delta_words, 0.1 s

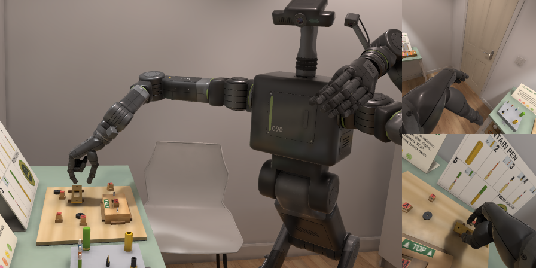R -334 448 1338, 0 100 1, -98 0 -19, 14, tips 15 26 124, 15 67 125, 6 44 74, -10 40 66, -21 39 60. L 243 109 907, -73 68 1, 10 10 99, 96, tips 15 12 123, 21 -106 124, 4 -106 125, -13 -107 122, -28 -104 102. Camera 1320, 1 21 98, 100 -7 0

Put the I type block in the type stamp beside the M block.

R left 53 down 5 away 28 cw 1 open 1t501500500i500500500m500500500r500500500l500500500 L right 0
